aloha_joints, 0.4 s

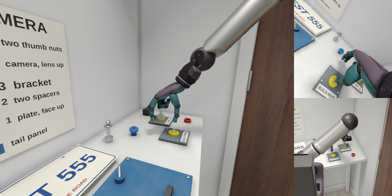R joints 74 53 48 117 -39 5 -29, 462 -153 78, 0 0 -100, 94 35 0, 64, tips 15 10 125, 23 90 126, 6 88 126, -10 40 66, -21 39 59. Torso joints 772. Base. Camera 241 272 259, 56 -80 -22, -82 -58 1
[1.298, 0.934, 0.844, 2.037, -0.675, 0.096, -0.505, 0.67, 0.015, 0.010, 0.125, 0.023, 0.090, 0.126, 0.006, 0.088, 0.126, -0.010, 0.040, 0.066, -0.021, 0.039, 0.059, 0.772, 0.000, 0.000, 0.000]

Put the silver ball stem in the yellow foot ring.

[1.065, 0.979, 0.965, 1.843, -0.646, 0.301, -0.515, 0.48, 0.015, 0.018, 0.125, 0.023, 0.080, 0.126, 0.006, 0.075, 0.126, -0.010, 0.040, 0.066, -0.021, 0.039, 0.059, 0.772, 0.000, 0.000, 0.000]
